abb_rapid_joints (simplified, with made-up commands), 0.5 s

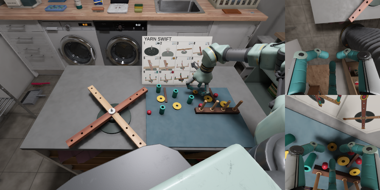R joints 89 68 -116 79 -106 74 -69, 456 -531 43, 0 0 -100, -52 -86 0, 41, tips 0 -28 132, 25 14 132, -25 14 132. L joints 120 65 -105 123 -111 114 -69, 382 318 295, 0 0 -100, 3 -100 0, 22, tips 0 19 133, 17 -10 133, -16 -10 133. Torso joints 448. Base. Head -24 50. Camera 96 -32 629, 59 -26 -77, -40 -92 0
T_ROB_R: MoveAbsJ [88.7,67.9,-116.4,79.2,-105.7,73.8,-69.2], v10, fine, tool0;
T_ROB_R: g_MoveTo 40.9;
T_ROB_R: Set_thumb [0.0,-28.5,132.4];
T_ROB_R: Set_index [24.8,13.9,132.3];
T_ROB_R: Set_middle [-24.8,13.9,132.3];
T_ROB_L: MoveAbsJ [120.0,64.9,-105.2,122.8,-110.7,114.2,-69.5], v10, fine, tool0;
T_ROB_L: g_MoveTo 22.3;
T_ROB_L: Set_thumb [0.0,18.9,132.8];
T_ROB_L: Set_index [17.0,-9.7,132.8];
T_ROB_L: Set_middle [-16.4,-9.5,132.9];
Set_torso [447.7];
Set_base [0.0,0.0,0.0];
Set_head [-23.6,49.9];

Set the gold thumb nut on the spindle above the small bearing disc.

T_ROB_R: MoveAbsJ [85.3,66.3,-115.9,76.9,-104.2,70.5,-68.7], v30, fine, tool0;
T_ROB_R: g_MoveTo 33.8;
T_ROB_R: Set_thumb [0.0,-24.7,131.8];
T_ROB_R: Set_index [20.6,11.7,131.1];
T_ROB_R: Set_middle [-20.6,11.7,131.1];
T_ROB_L: g_MoveTo 22.4;
T_ROB_L: Set_thumb [0.0,19.4,133.1];
T_ROB_L: Set_index [16.9,-9.5,132.7];
T_ROB_L: Set_middle [-16.3,-10.1,133.2];
Set_base [-0.1,0.0,0.0];
